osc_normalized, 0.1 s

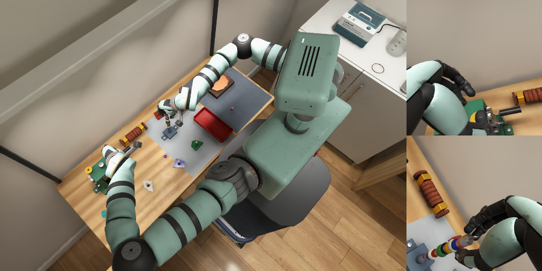R 427 140 996, 0 -1 -100, 95 31 0, 22, tips 13 22 104, 20 56 105, 5 56 105. L 409 379 1053, 13 -35 -93, -93 -36 0, 14, tips 14 -21 90, 14 -58 92, 6 -36 62. Base. Camera -21 432 1970, 26 -31 -91, -71 -70 3

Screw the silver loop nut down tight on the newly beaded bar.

[-0.002, 0.000, -0.001, 0.002, 0.004, 0.289, 0.46, 0.000, 0.000, 0.000, 0.000, 0.000, 0.000, 0.000, 0.000, 0.000, 0.000, 0.000, 0.000, 0.000, 0.000, 0.000, 0.66, 0.000, 0.000, 0.000, 0.000, 0.000, 0.000, 0.000, 0.000, 0.000, 0.000, 0.000, 0.000]
